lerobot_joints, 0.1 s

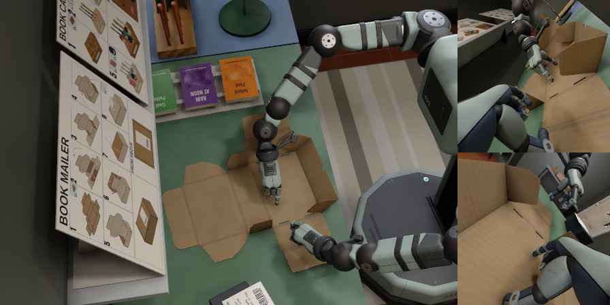R joints 98 9 48 62 13 -35 -93, 572 6 13, 1 2 -100, 12 99 2, 52, tips 17 -7 103, 13 79 106, 5 37 63, -9 33 55. L joints 111 52 38 94 -3 -22 -92, 547 201 59, 16 -27 -95, -50 81 -31, 29, tips 13 -11 91, 13 -68 91, 6 -37 63, -8 -34 55. Torso joints 633. Base. Camera 802 930 1653, -6 -55 -83, -97 21 -7
{"right_j1.pos": 98.4, "right_j2.pos": 8.9, "right_j3.pos": 47.5, "right_j4.pos": 62.4, "right_j5.pos": 12.6, "right_j6.pos": -35.0, "right_j7.pos": -92.7, "right_grip.pos": 65, "right_thumb_x.pos": 17.1, "right_thumb_y.pos": -6.8, "right_thumb_z.pos": 102.9, "right_index_x.pos": 13.1, "right_index_y.pos": 79.2, "right_index_z.pos": 105.6, "right_middle_x.pos": 4.9, "right_middle_y.pos": 36.9, "right_middle_z.pos": 62.8, "right_ring_x.pos": -8.5, "right_ring_y.pos": 33.4, "right_ring_z.pos": 55.5, "left_j1.pos": 110.7, "left_j2.pos": 52.5, "left_j3.pos": 37.6, "left_j4.pos": 93.6, "left_j5.pos": -2.7, "left_j6.pos": -22.3, "left_j7.pos": -92.4, "left_grip.pos": 36, "left_thumb_x.pos": 13.1, "left_thumb_y.pos": -10.9, "left_thumb_z.pos": 90.5, "left_index_x.pos": 13.2, "left_index_y.pos": -67.8, "left_index_z.pos": 91.2, "left_middle_x.pos": 5.5, "left_middle_y.pos": -36.5, "left_middle_z.pos": 62.7, "left_ring_x.pos": -8.4, "left_ring_y.pos": -34.1, "left_ring_z.pos": 55.5, "t1.pos": 633.3, "forward.pos": 0.0, "left.pos": 0.0, "turn_left.pos": 0.0}

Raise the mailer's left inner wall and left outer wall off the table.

{"right_j1.pos": 96.7, "right_j2.pos": 7.1, "right_j3.pos": 46.2, "right_j4.pos": 60.3, "right_j5.pos": 13.8, "right_j6.pos": -34.8, "right_j7.pos": -92.6, "right_grip.pos": 61, "right_thumb_x.pos": 18.0, "right_thumb_y.pos": -6.0, "right_thumb_z.pos": 103.0, "right_index_x.pos": 12.1, "right_index_y.pos": 75.8, "right_index_z.pos": 106.6, "right_middle_x.pos": 4.9, "right_middle_y.pos": 36.9, "right_middle_z.pos": 62.8, "right_ring_x.pos": -8.7, "right_ring_y.pos": 33.2, "right_ring_z.pos": 56.2, "left_j1.pos": 109.1, "left_j2.pos": 54.0, "left_j3.pos": 37.0, "left_j4.pos": 89.4, "left_j5.pos": 0.0, "left_j6.pos": -25.5, "left_j7.pos": -95.4, "left_grip.pos": 36, "left_thumb_x.pos": 13.4, "left_thumb_y.pos": -10.9, "left_thumb_z.pos": 90.5, "left_index_x.pos": 13.2, "left_index_y.pos": -67.8, "left_index_z.pos": 91.2, "left_middle_x.pos": 5.5, "left_middle_y.pos": -36.5, "left_middle_z.pos": 62.7, "left_ring_x.pos": -8.4, "left_ring_y.pos": -34.2, "left_ring_z.pos": 55.5, "t1.pos": 633.4, "forward.pos": 0.0, "left.pos": 0.0, "turn_left.pos": 0.0}
